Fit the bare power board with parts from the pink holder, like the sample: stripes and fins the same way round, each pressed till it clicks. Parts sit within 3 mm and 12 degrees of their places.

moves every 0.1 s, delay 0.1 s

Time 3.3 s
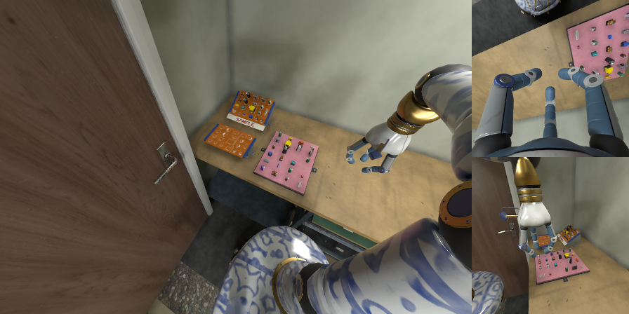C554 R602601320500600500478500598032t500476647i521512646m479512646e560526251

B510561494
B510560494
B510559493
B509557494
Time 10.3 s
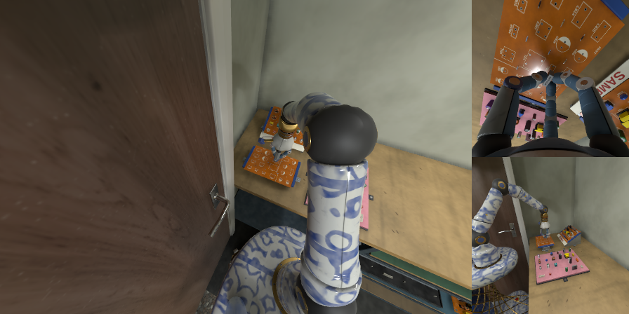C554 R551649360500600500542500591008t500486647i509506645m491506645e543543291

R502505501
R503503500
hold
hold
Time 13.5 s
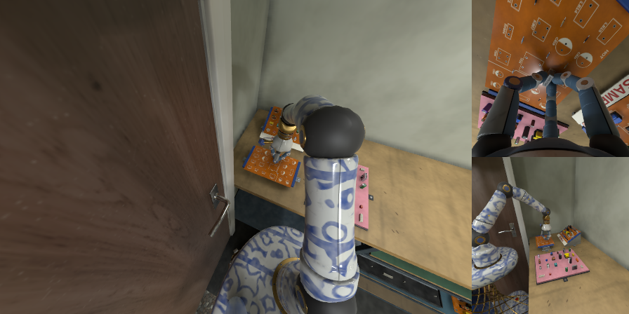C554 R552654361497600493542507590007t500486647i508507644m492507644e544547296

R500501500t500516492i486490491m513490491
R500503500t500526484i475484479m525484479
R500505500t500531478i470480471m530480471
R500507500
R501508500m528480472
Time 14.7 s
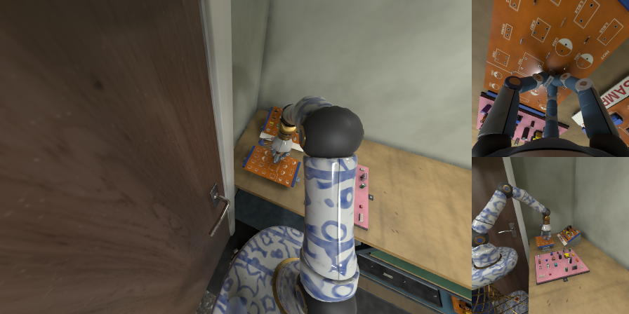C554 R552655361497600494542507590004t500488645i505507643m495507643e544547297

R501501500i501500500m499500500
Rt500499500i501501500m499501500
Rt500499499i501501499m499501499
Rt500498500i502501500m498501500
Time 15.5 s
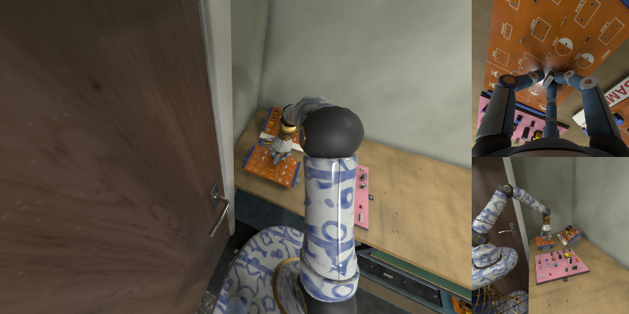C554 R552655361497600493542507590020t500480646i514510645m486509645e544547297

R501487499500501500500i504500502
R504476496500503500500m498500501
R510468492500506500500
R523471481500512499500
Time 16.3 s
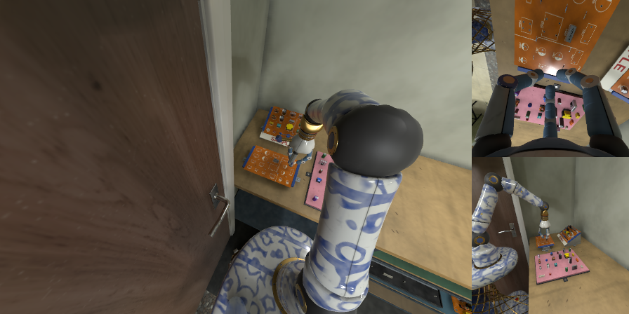C554 R569641347498600495568505573025t500479647i517510647m482510647e549537284

R551500456500530498500
R552500456500532498500
R552500456500532498500
R551500456500532498500
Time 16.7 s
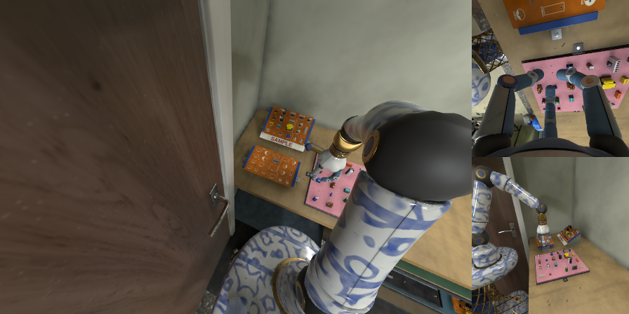C554 R591641328498600497593503537025t500479647i517510647m482510647e555532274

R551500457500531498500e510498493
R551501457500531498500
R551502458500529498500
R549506460500526499500
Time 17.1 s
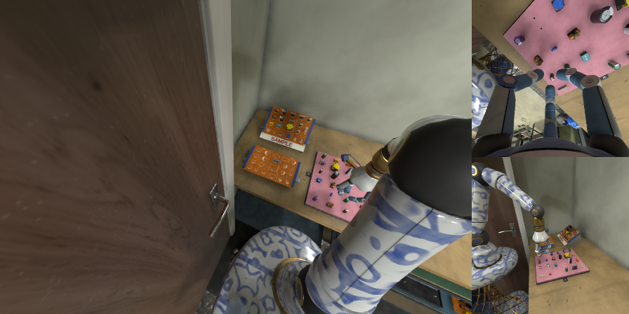C554 R613641310499600499600501492025t500479647i517510647m482510647e560531270

R544513464500523499500
R531524475500518499500
R518531485500513499500
R508528493500508499500
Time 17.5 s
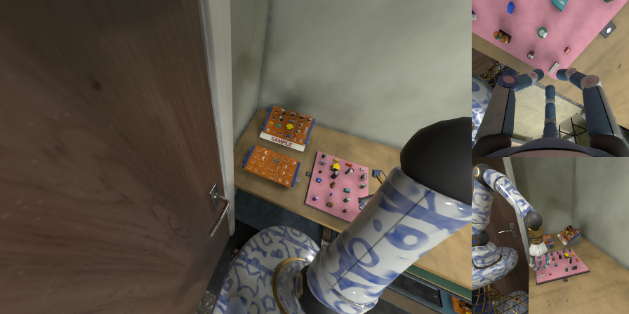C554 R630650296499600500592501460025t500479647i517510647m482510647e570535276

R503518498
R500508499
hold
hold
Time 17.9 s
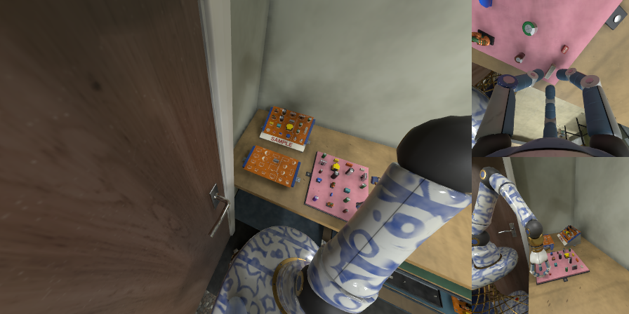C554 R631655296500600500591500458025t500479647i517510647m482510647e572537279

hold
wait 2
R502505500
R504510499
R503513499
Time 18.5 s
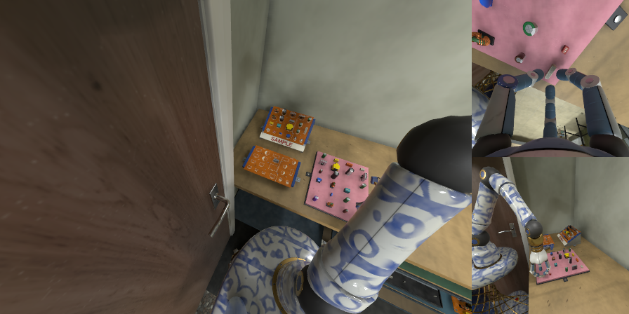C554 R631655296500600500591500458025t500479647i517510647m482510647e573538279

R501512499
R500509500
R500505501
R500502500
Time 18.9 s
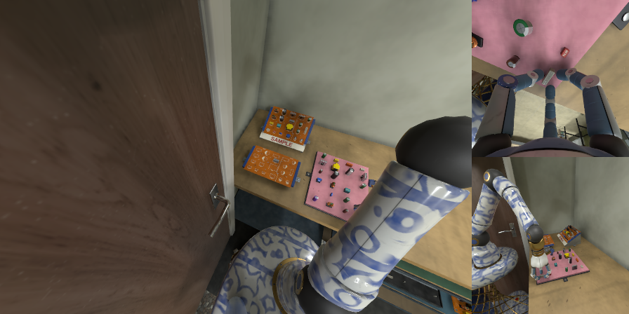C554 R632660295500600500591500458025t500479647i517510647m482510647e576540281

hold
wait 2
R500500500t500506500i495497500m505498500
hold
Rt500506500i495497500m505497500
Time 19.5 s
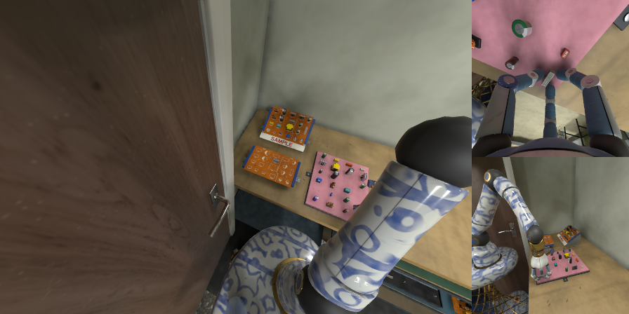C554 R632661296500600500591500458021t500482647i516509647m484509647e576540282

Rt500506500i495497500m505497500
Rt500501500i495497500m505497500
Rt500500499i499499499m505496499
Rm506496499
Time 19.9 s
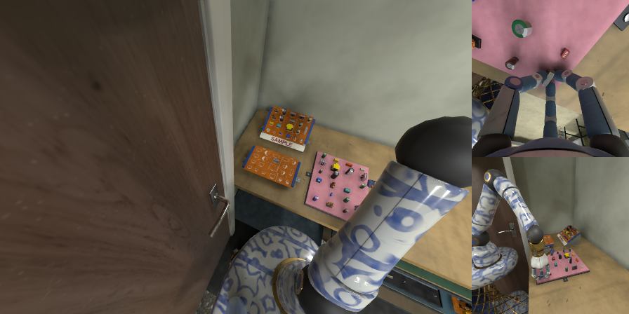C554 R632661296500600500591500458013t500485648i512507648m488508648e576540282

Rm506496499
Rm503497499
Rt500505498i495497498m504497497
Rt500509496i491494495m507494494
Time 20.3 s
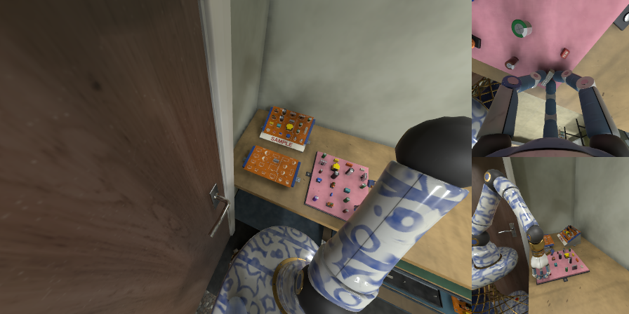C554 R632661295500600500591500458011t500484647i512507647m492506648e576540282

Rt500510496i490494495m509493494
R500497500i493495496m507493495
R500491500m507494495
R496483503i494495496
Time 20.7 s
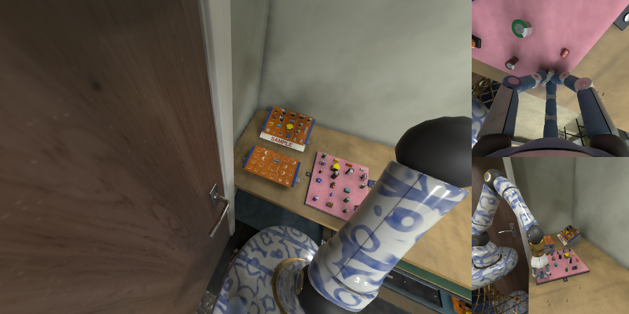C554 R632660295500600500591500458005t500485647i507505645m494505646e575539281

R490477509
R478478518
R464484530
R453491538
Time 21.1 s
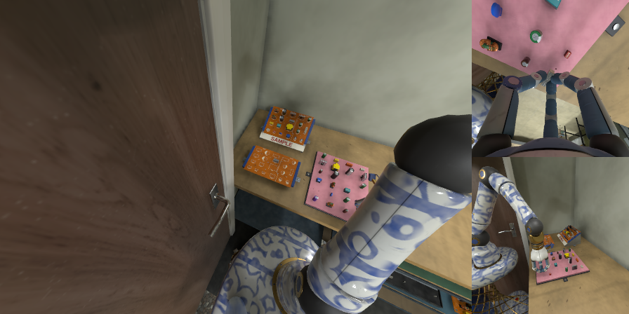C554 R625652301500600500591500458005t500485647i507505645m495505645e566535277

R449496542
R448499543
R448500544500500500500e472503510
R447500544
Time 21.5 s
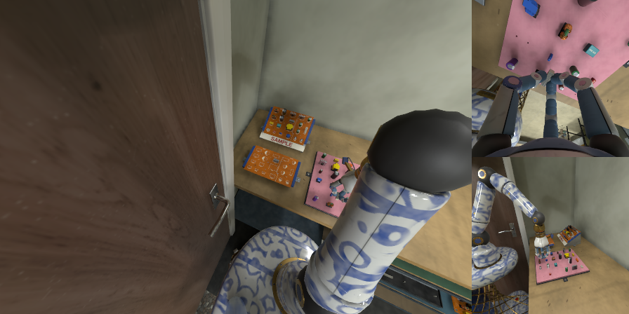C554 R606650316500600500591500458005t500485647i507505645m495505645e558534277

R448500544
R449500543
R451500542
R458500536500501500500
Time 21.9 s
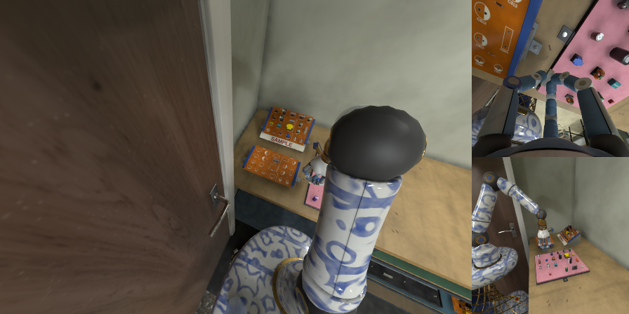C554 R584650335501600500591499458005t500485647i507505645m495505645e546537283

R468500527
R480502516
R492505504
R499506498
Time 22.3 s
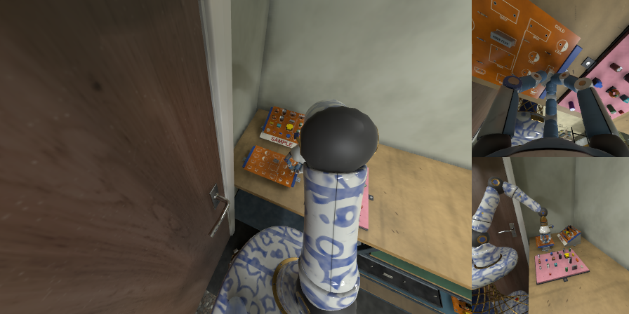C554 R569651346501600500590499457005t500485647i507505645m495505645e540540287

R501505497
hold
hold
hold
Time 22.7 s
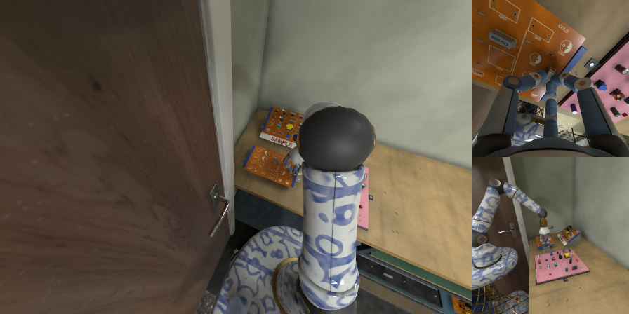C554 R569653346500600500590500457005t500485647i507505645m495505645e540541287

hold
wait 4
R501499499501500503500
R501499500503500506500
R502499500503500506500
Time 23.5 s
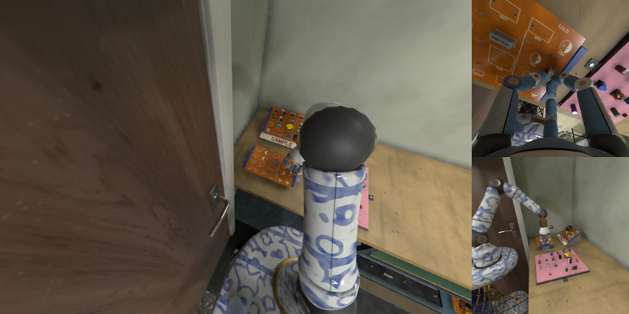C554 R569653346499600500590501457005t500485647i507505645m495505645e541540287

R502499500502500504500
R501499500501499503500
hold
hold
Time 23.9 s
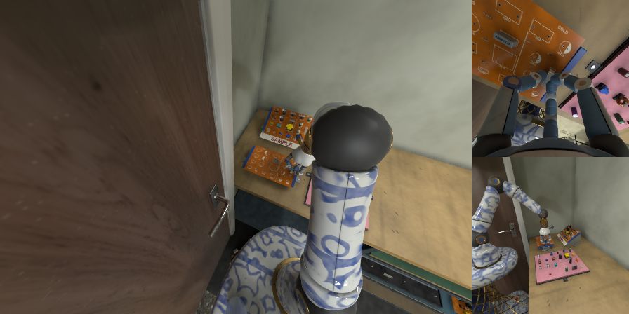C554 R570652346492600504590508458005t500485647i507505645m495505645e544540287

hold
hold
hold
hold
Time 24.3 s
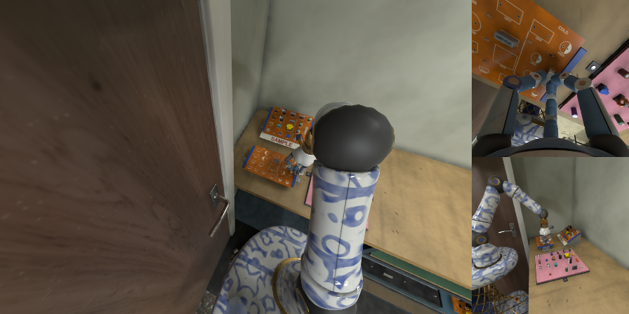C554 R570652346492600504590509458005t500485647i507505645m495505645e544540287

hold
hold
R501501499500501500500
R501502498500502500500
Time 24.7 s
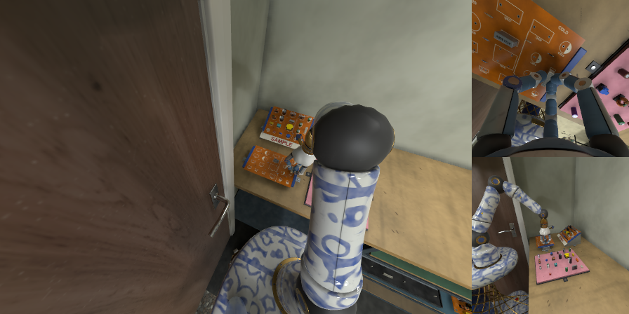C554 R570652346492600504590509458005t500485647i507505645m495505645e544540287

R501503498
R500504498
R500504499
hold
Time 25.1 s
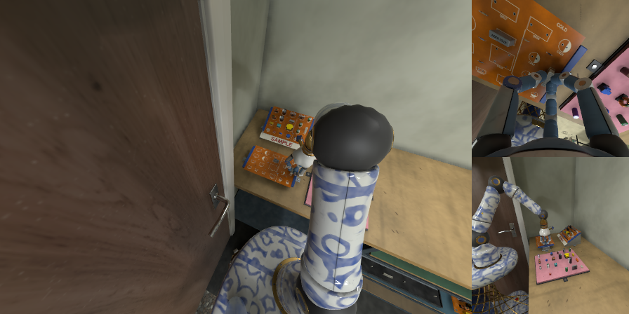C554 R570654345492600504590509457005t500485647i507505645m495505645e544540287

R500501500
hold
hold
Rt500507497i496497498m505496497
Rt500502499i498499499m502499499
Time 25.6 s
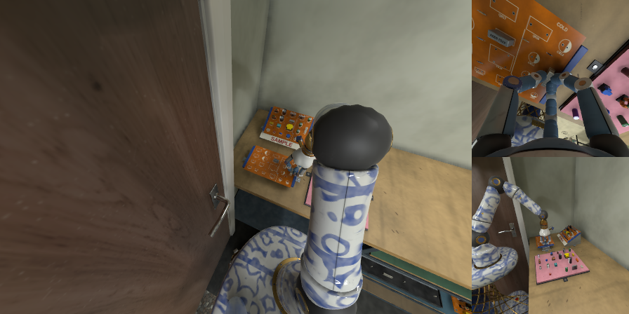C554 R570654345492600504590509457005t500485647i507505645m495505645e544540287

Rt500499500i501500500m499500500
Rt500499500i501501500m499501500
Rt500498500i502501500m498501500
Ri502502500m497502500
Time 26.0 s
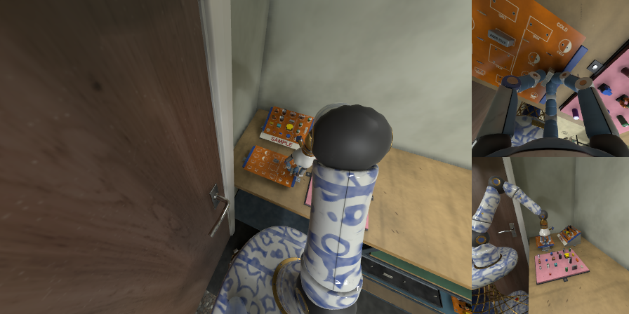C554 R570654345492600504590509457007t500482648i508505645m494505645e544540287

Rt500495500i506504501m492504501
Rt500496500i509505502m488506502
Rt500499499i510505502m487506502
Ri511506503m487506503
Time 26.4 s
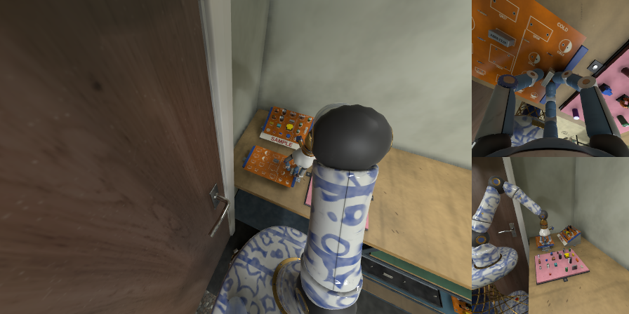C554 R570654345492600504590509457017t500478647i511507644m488507644e544540287

R501500500i510506503m489506503
R501495499t500501500i509506504m491506503
R502490499i508506504m493506503
R503490498499500498500i504504503m498503502
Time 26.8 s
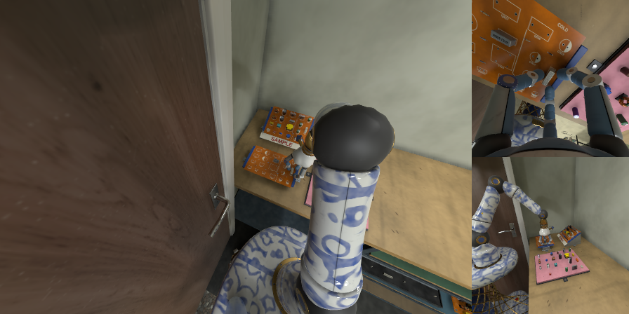C554 R570653345492600504590509457030t500480647i521511647m478512647e544539287

R504492498498500496500i497499500m504498500
R506496497497500494500i495497498m506497499
R507499496497500494500i495497498
R505501497m503498499
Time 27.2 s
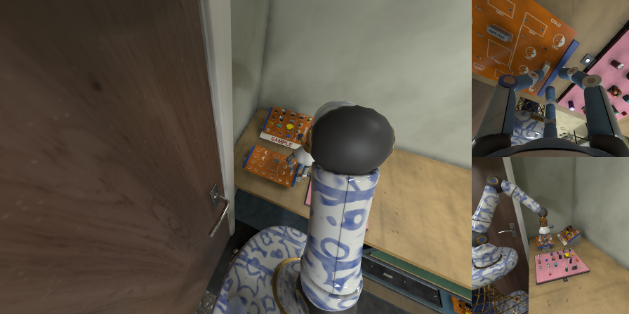C554 R572650344499600501590501456027t500480647i519511647m481511647e542539285

R503503498
R502507499
R500510500
R500510500
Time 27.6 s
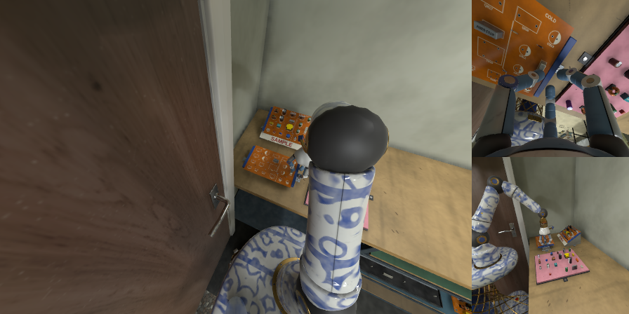C554 R573652343500600500590500456024t500481646i518510647m482510647e542539286

R500511500t500498501
Rt500497502
Rt500496503
Rt500494504
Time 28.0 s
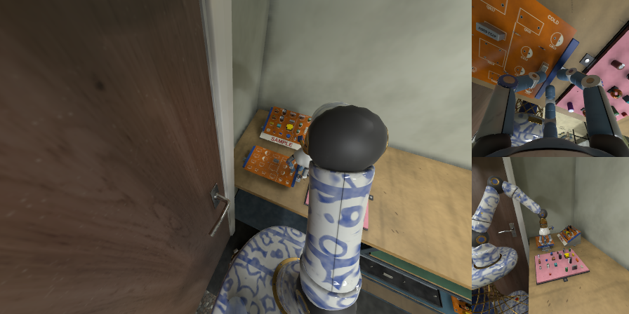C554 R573652344499600501590502456023t500484644i518510647m482510647e543540287

hold
Rt500493505
Rt500492505
R502509499t500490505i501500500m499501500
R502505499t500489505
R503500499t500489505
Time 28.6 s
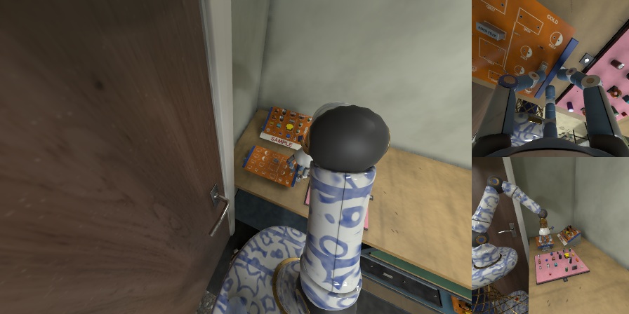C554 R573652344499600501590502456025t500481646i518510647m482511646e543539287

R508495500499501498500t500490504
R516491500499503498500t500491503
R530491500499508499500t500499500
R544494499500514500500t500505498
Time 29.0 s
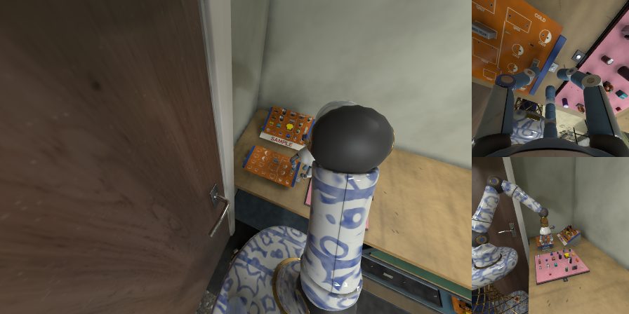C554 R578649343500600500589500454032t500472650i519510647m481511647e543539286

R556497499500520500500t500507497
R562499498500525500500
R565499498500529499500
R566500498500530499500
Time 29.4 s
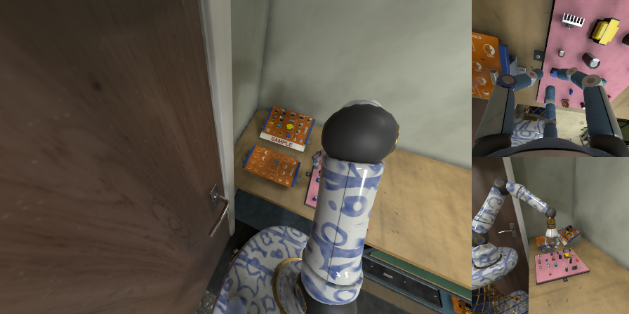C554 R602648343499600500570500429028t500478647i519510647m481511647e551543292

R565500498500530499500
R565501498500530499500
R565502498500528499500
R562505498500524500500
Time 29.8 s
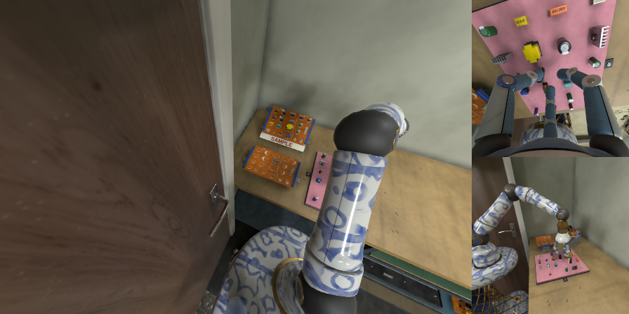C554 R629648342500600499533499406027t500478647i519510647m481511647e564552301

R552507498501519499500
R540509499501513499500
R524508500501506499500
R512508500
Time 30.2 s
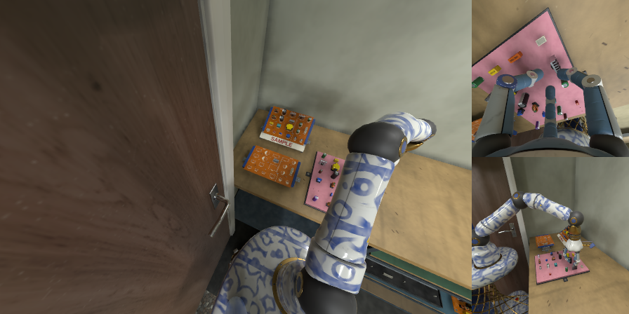C554 R649652342499600499509499400027t500478647i519510647m481511647e579563305

R504505500
R501501500500500499500
hold
hold
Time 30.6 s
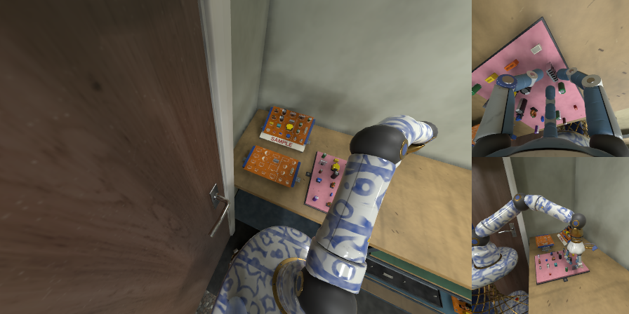C554 R651653342500600500509500400027t500478647i519510647m481511647e582566305

hold
R499505500
R498511500e499505504
R499514500e499507505
R500514500e501507504
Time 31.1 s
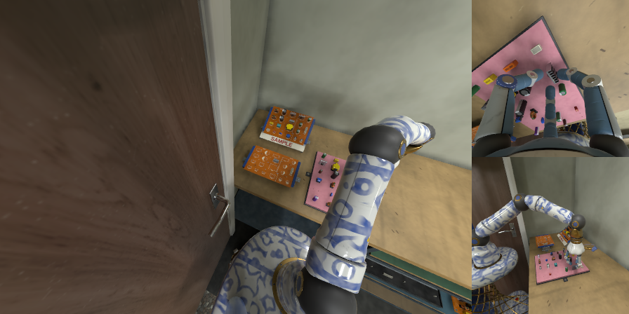C554 R651655342500600500509500400027t500478647i519510647m481511647e582567306

R500510500e501505502
R500506499
hold
R500500500
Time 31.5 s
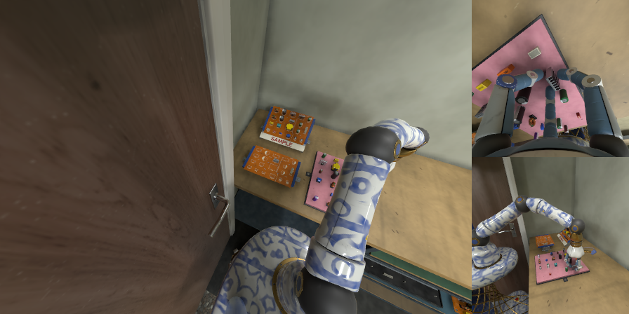C554 R651660342500600500509500400027t500478647i519510647m481511647e582569307

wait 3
Rt500503500i497499500m502499500
Rt500505500i495498500m504498500
Rt500505500
Rt500505500i495497500m504497500
